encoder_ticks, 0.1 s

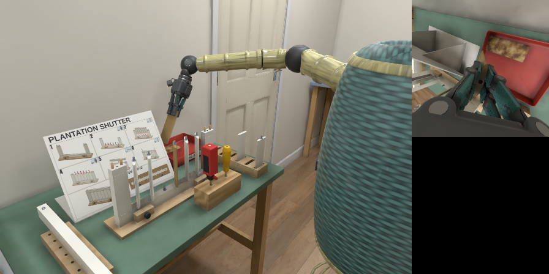R joints 100 50 75 77 122 68 32, 896 -310 224, 9 47 -88, -17 -86 -48, 11. Torso joints 628. Base. Camera 113 673 623, 48 -78 -39, -85 -53 0
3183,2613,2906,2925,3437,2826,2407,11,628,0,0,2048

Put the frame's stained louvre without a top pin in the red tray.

3158,2620,2909,2928,3442,2799,2376,0,628,0,0,2048
